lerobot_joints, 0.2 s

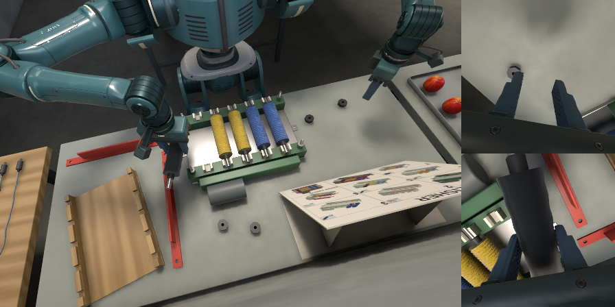R joints 102 54 -103 125 -87 84 -93, 364 -198 970, 0 -1 -100, -29 -96 1, 42. L joints 110 93 -109 124 89 -91 71, 320 401 966, 0 0 -100, 64 -77 0, 38. Torso joints 400. Base. Camera 690 -85 1491, -46 5 -89, 23 97 -7
{"right_j1.pos": 101.7, "right_j2.pos": 54.4, "right_j3.pos": -102.7, "right_j4.pos": 125.5, "right_j5.pos": -86.6, "right_j6.pos": 83.9, "right_j7.pos": -93.1, "right_grip.pos": 38, "left_j1.pos": 109.6, "left_j2.pos": 93.3, "left_j3.pos": -109.0, "left_j4.pos": 124.5, "left_j5.pos": 89.3, "left_j6.pos": -91.0, "left_j7.pos": 71.3, "left_grip.pos": 35, "t1.pos": 399.9, "forward.pos": 0.0, "left.pos": 0.0, "turn_left.pos": 0.0}

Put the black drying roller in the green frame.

{"right_j1.pos": 98.8, "right_j2.pos": 46.4, "right_j3.pos": -102.1, "right_j4.pos": 129.4, "right_j5.pos": -88.9, "right_j6.pos": 81.7, "right_j7.pos": -92.9, "right_grip.pos": 28, "left_j1.pos": 109.6, "left_j2.pos": 93.3, "left_j3.pos": -109.1, "left_j4.pos": 124.5, "left_j5.pos": 89.3, "left_j6.pos": -91.0, "left_j7.pos": 71.3, "left_grip.pos": 35, "t1.pos": 400.1, "forward.pos": 0.0, "left.pos": 0.0, "turn_left.pos": 0.0}
